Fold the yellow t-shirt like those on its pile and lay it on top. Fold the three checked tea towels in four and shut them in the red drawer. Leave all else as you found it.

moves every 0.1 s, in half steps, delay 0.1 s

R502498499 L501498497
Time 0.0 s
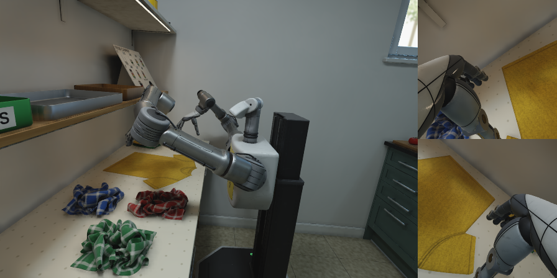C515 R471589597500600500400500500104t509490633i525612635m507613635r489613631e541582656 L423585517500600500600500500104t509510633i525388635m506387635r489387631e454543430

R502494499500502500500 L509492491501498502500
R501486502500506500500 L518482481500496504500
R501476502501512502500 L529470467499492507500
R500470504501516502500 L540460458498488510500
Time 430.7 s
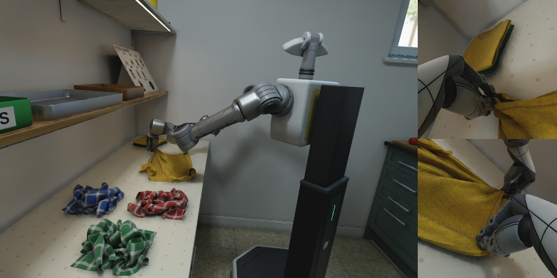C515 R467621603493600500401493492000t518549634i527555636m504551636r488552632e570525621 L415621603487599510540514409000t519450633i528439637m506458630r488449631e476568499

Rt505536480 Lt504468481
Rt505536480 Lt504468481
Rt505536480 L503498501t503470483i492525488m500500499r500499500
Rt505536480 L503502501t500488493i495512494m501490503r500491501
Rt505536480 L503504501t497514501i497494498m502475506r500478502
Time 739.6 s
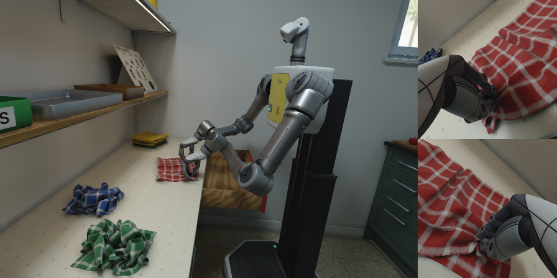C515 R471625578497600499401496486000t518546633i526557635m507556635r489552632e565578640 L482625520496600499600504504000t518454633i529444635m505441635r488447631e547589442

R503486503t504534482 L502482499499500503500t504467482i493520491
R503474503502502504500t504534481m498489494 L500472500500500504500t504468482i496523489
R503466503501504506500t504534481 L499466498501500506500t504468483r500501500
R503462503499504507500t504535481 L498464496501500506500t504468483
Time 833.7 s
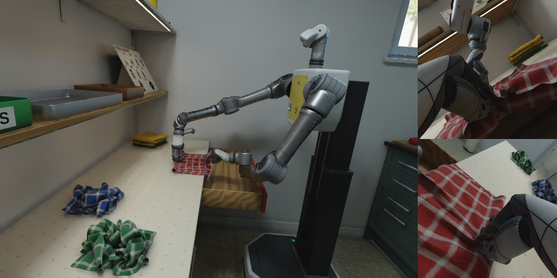C515 R461625574499600496500496400000t517542633i526554636m507554635r489552631e536545625 L504626574433571521568570480000t518454633i525442636m505445635r489449632e571591474

R506478499t505537481i493477489m499487493 L502474499499500498500t504465480
R508474499t505536481 L502470499499500498500t504465481m500510495
R506472499t505536481 L503468501499500498500t504465481
R506472499t505536481 L501464502499500498500t505464480
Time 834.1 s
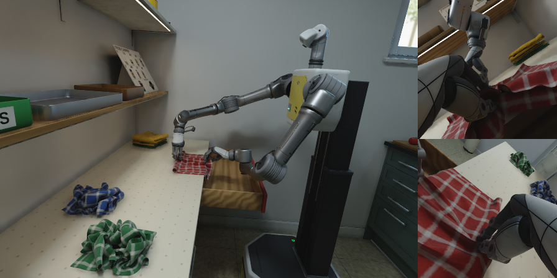C515 R461621574499600497500497400000t517543634i526554636m502552634r489550631e536544629 L503623573434573519570568480000t518455634i525442636m504448634r489449632e570590473

R506474499t505536481 L502460504t505462479
R506476499t505536481 L503460503500500500500t505460479
R507478497t505536481 L504460505t506458478
R505484498t505536481 L507474501t505463479
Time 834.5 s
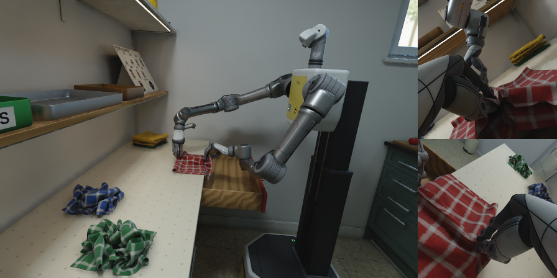C515 R461616574499600497500497400000t517543634i526554636m502552634r489550631e537542632 L503617574436574518571567479000t518454634i525445634m504450633r489449632e569589473

R502492499t505536481 L502492499t505464479
Rt505536481 Lt505464479
Rt505536481 L499500498t505464479
R504496498t505536481 Lt505464480
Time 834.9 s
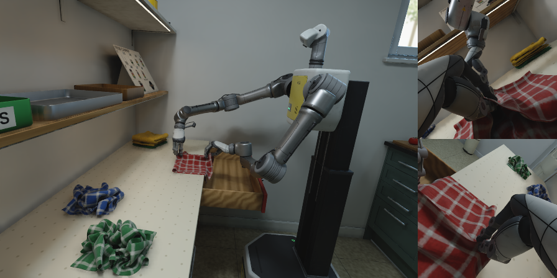C515 R461615574499600496500496400000t517543634i526554636m502552634r489550631e537541632 L503615574436574518571567479000t518454634i525445635m504449633r489449632e569589473

Rt505536481 Lt505464480
Rt505536481 Lt505464480
Rt505536481 Lt505464480
Rt505536481 Lt505464480
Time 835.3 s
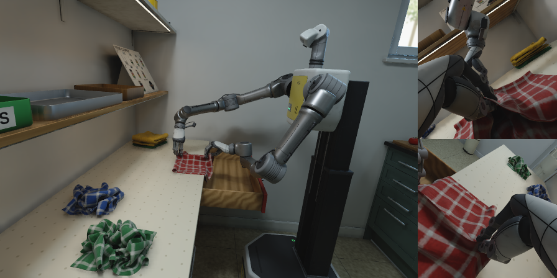C515 R462615574499600496500496400000t517543634i526554636m502552634r489550631e537541633 L503615574436574518571567479000t518454634i525445635m504449633r489449632e569589473

Rt505536481 Lt505464480
Rt505536481 Lt505464480
Rt505536481 L504500498t505464480
Rt505536481 L504504498t505464480
Rt505536481 L504508498501500502500t505464480
Rt505536481 L504512498502500504500t505464480
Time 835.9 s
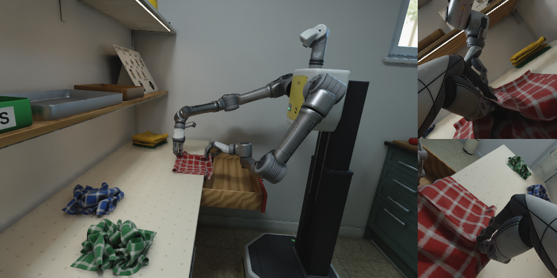C515 R462615574499600496500496400000t517543634i526554636m502552634r489550631e537541633 L503616574435574518571567479000t518454634i525445635m504449633r489449632e569589473

Rt505536481 L504514500502500505500t505464480
Rt505536481 L506514499502500505500t505464480e496498502
Rt505536481 L504510498t505464480
Rt505536481 L502506499501500502500t505464480
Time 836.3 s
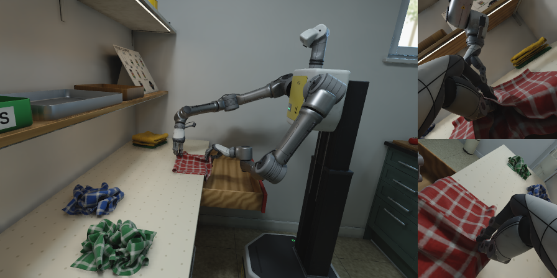C515 R462615574499600496500496400000t517543634i526554636m502552634r489550631e537541633 L504619574433572519569570480000t518454634i525445635m504449633r489449632e570590473

Rt505536481 L502504499501500502500t505464480
Rt505536481 Lt505464480
Rt505536481 L504498498t505464480
Rt505536481 Lt505464480
